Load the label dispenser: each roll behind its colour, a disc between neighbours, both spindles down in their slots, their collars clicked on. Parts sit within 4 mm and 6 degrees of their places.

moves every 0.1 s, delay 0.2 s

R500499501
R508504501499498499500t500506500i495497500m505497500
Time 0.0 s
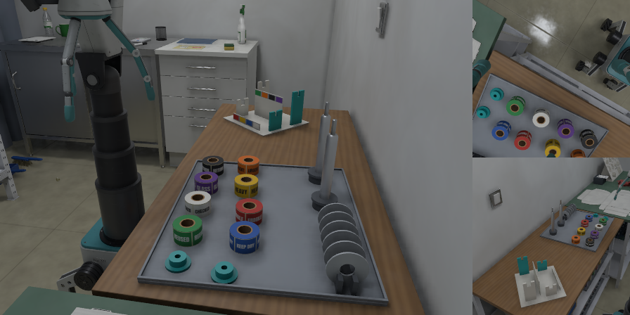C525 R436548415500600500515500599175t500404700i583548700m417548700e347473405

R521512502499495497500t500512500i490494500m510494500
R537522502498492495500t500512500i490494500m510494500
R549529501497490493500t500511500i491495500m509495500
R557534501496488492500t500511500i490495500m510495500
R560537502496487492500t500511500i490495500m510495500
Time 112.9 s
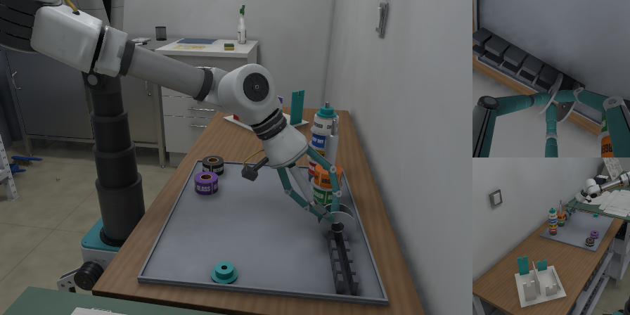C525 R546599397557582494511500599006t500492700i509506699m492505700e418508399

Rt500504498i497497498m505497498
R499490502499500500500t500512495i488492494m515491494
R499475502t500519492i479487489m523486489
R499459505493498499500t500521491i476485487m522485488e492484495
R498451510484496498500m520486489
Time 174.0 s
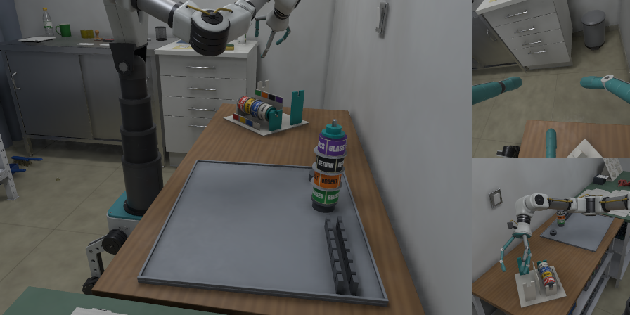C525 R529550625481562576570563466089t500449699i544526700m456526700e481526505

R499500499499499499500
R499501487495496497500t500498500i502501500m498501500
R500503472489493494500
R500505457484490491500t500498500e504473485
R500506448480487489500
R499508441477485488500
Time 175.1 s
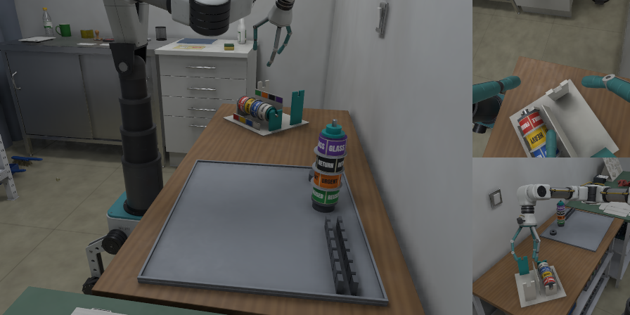C525 R529556596482587546588535468093t500447699i546527700m454526700e482512496

R498511434474483486500
R497511434473482486500e488484477
R496512434473482486500e485486475
R496512434473483486500
R496513433474483486500
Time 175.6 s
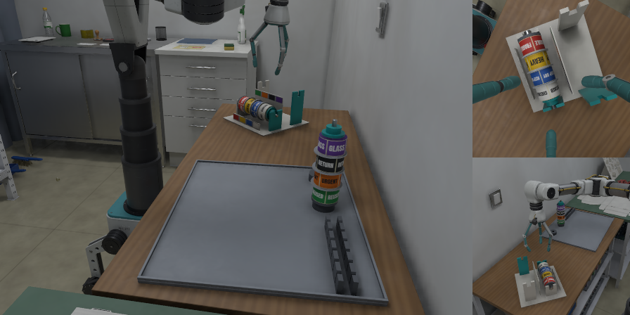C525 R530562565495599509598506483093t500447699i546527700m454526700e478505487

R496513433474483486500
R496514433474483486500
R495514432474483485500
R495515432474483485500e465502467
R495516432474482485500e461502466
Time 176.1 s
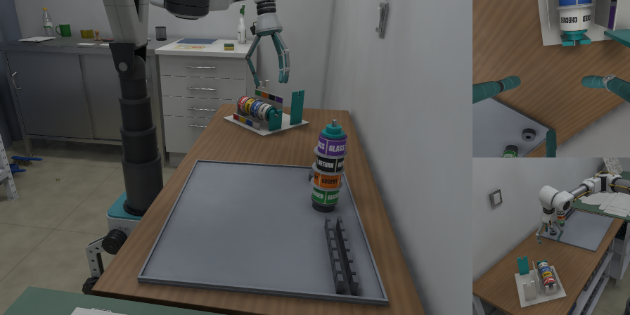C525 R531567536517595475598484509093t500447699i546527700m454526700e470502476

R495516432474483486500
R495516431474483486500
R495516431474483486500
R495516430474483485500e445507469
R495516430474482485500e443506472
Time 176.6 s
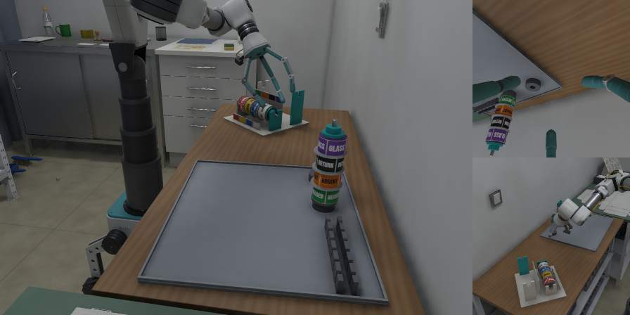C525 R531573505544576452588474539093t500447699i546527700m454526700e455504462

R495517429474482485500e442503474
R495517429474482485500e441506478
R495517428473482485500e443508482
R495517428473482485500
R496517428473482486500
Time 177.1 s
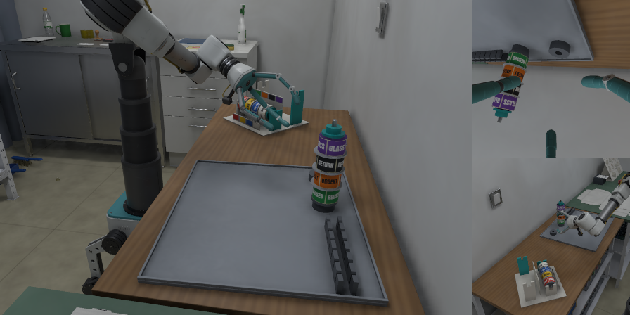C525 R532578476569545444570476567093t500447699i546527700m454526700e433506451

R499518428474482486500
R502517430476483488500
R509513442482486491500
R515507458488490494500
R515502477
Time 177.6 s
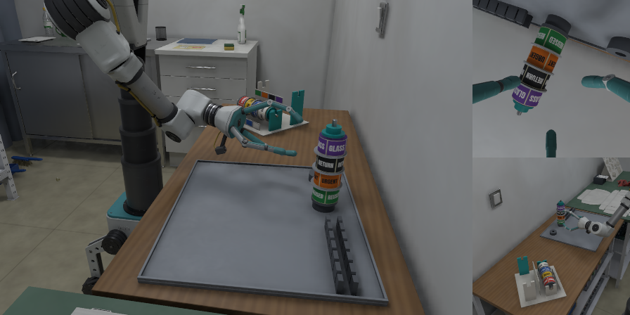C525 R533583446587509452548492587093t500447699i546527700m454526700e419510448

hold
R503498498
hold
hold
hold
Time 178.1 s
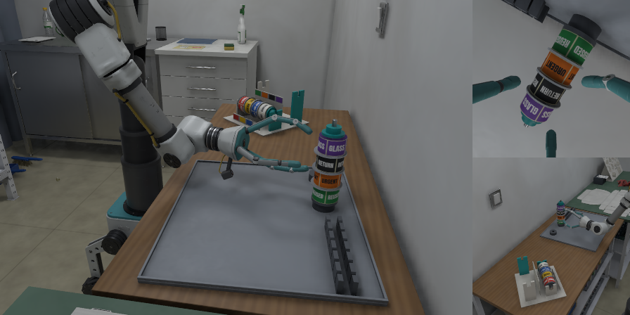C525 R538585435592500460540499592093t500447699i546527700m454526700e421512449

hold
hold
R499497502
hold
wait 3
R511498499
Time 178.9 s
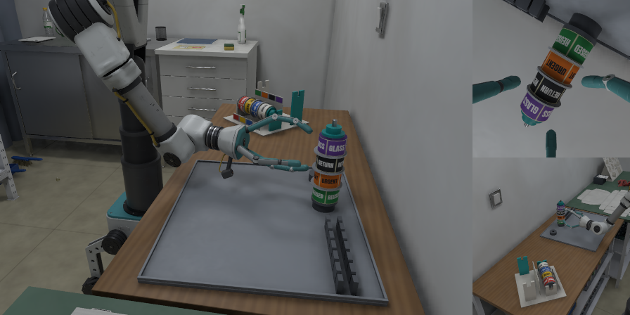C525 R538584436591500460540499591093t500447699i546527700m454526700e421512448

R522497496499500500500
R531497492
R533497489t500503500i498498500m502499500
R529498490t500509500i493496500m507496500
R522498491t500512500i490494500m510494500
R514498495t500512500i490494500m510494500
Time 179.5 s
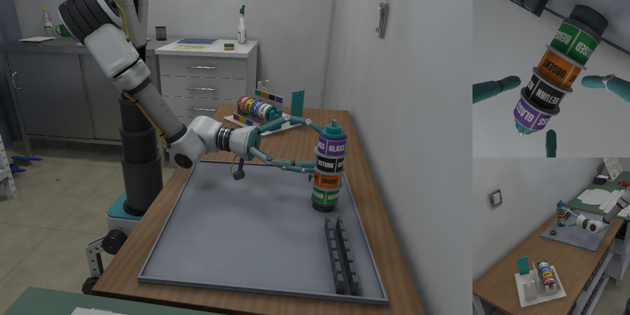C525 R546584433592500460540500592093t500447699i546526700m454526700e426513450

Rt500512500i490494500m510494500
Rt500498500i490493500m498501500
Ri490492500
Ri490492500
Rt500506499i496495498m507496499
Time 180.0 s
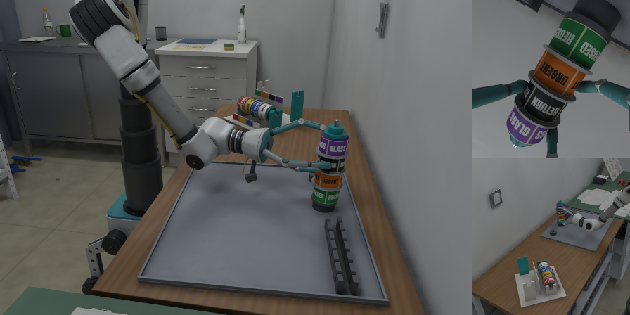C525 R552584431591500460540500591070t500458700i534522700m464522700e429515452

R499497501t500521496i480486493m526485494
Rt500537491i462475483m544474485
Rt500548485i449466473m549468477
Ri452466474m541469480
Rt500547485i452465475m540468481
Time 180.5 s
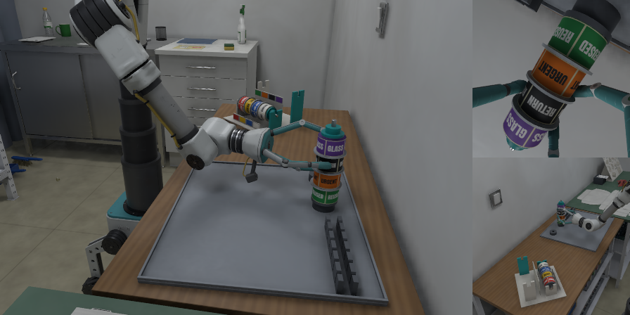C525 R553584431591500460540500591057t500458699i525519698m475519697e429515452

Rt500546486i453465475m539467481
Ri453464475
Ri454464475m539467481
Ri454463475m539466481
Ri455463475
Rm538466481
R499491501
R499480502m537466481
R499469504i456462475
R499463508501500501500
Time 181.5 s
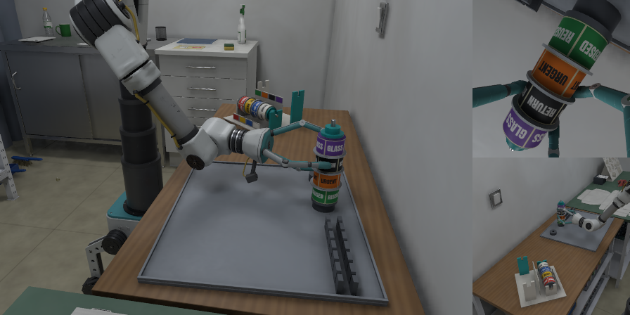C525 R553584431591500460540500591056t500459698i524519698m475519697e429515452

R501467522503502505500m536466482e488480492
R505472540506504509500e493481494
R508478559509506514500m535466482e504485498
R509482569511507517500i457462475e511489501
R510484575512507518500m534466483e522491505
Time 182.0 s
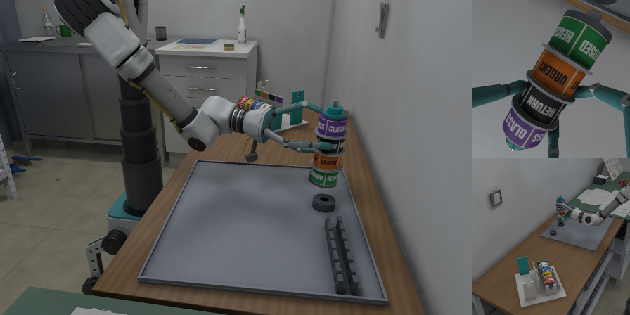C525 R553574436591505458542499591056t500458698i524518698m475518697e424508448

R510485576512507519500e530492508
R510486577512507519500t501547485m533466483e539490512
R509486577512507519500i458462476
R508486576512507519500i458461476m533467484
R507487576512507520500i459462476m533467484e552489525
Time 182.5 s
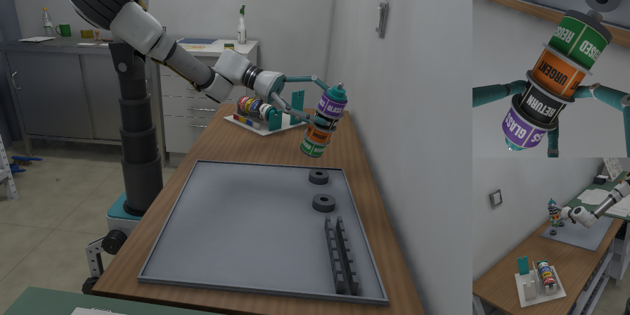C525 R557570463581534452552496585056t500458698i524518698m475517697e433504451

R506488576512507520500i459461476m532468484e555486530
R505488577512507519500i460461476e555485534
R503489576512507519500t501548485e553486537
R500490576512507519500t501548485m531468485e550487540
R499490575512507518500t501548485e547489542
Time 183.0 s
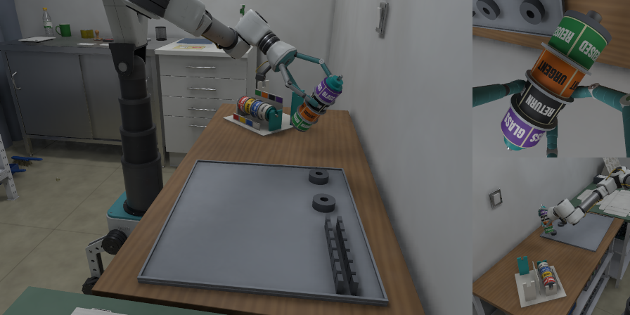C525 R559568493564562454561497579056t500457698i523517698m474516697e455499461

R497491575511507518500i461461476m530468485e543490543
R495492575511506517500t501549485i461460476e541493546
R493494574511506517500i462460477m530469486e538495548
R492494574511506517500t501549485m529469486e534496548
R491495574511506517500t501549485
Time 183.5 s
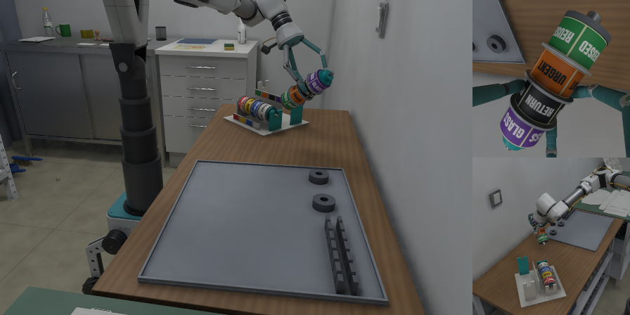C525 R557567523541582460569501573056t500456698i523517698m474515697e474495479

R491495573511506517500t501549485i463459476
R491495573511507517500t501549485m529470486
R491496573511507517500t501549485i464459477m528470487
R491496573511506517500t501549485e521502556
R491498573511506517500t501549485m528469487e517502556
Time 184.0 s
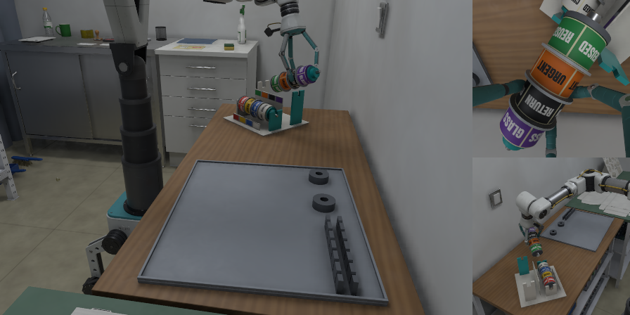C525 R553567553517594471574507567056t500456698i523517698m473515697e487495500

R491499572511506516500t501549485
R491504562510505514500t501549485m528469487
R493512548508504511500t501549485
R495514529t501549485
Rt501550485
